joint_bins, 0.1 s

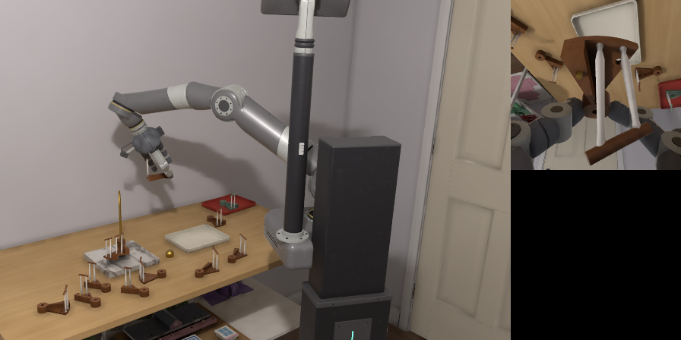R joints -54 52 -2 51 -63 124 3, 514 432 301, 6 -51 -86, 99 12 0, 21, tips 0 -23 175, 30 101 174, 0 21 178, -30 95 176. Torso joints 793. Base. Camera -1366 643 873, 92 -26 -29, -26 -96 4

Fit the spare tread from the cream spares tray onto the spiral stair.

126 118 134 143 128 108 121 11 128 128 128 128 128 128 128 128 128 128 128 128 128 128 128 128
